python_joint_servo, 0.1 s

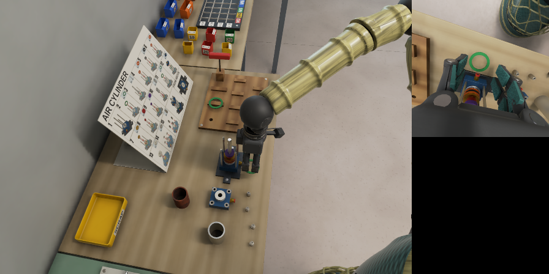R joints 142 47 47 124 -62 -72 40, 580 -199 61, 0 0 -100, -34 94 0, 62. Torso joints 453. Base. Camera 403 276 921, 33 -46 -83, -86 -51 -7
arm.servo_j([2.477, 0.821, 0.825, 2.169, -1.083, -1.265, 0.698])
arm.gripper.move(0.062)
torso.move(0.453)
base.move(0.000, 0.000, 0.000)

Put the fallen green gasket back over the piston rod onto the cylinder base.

arm.servo_j([2.459, 0.829, 0.815, 2.181, -1.110, -1.250, 0.644])
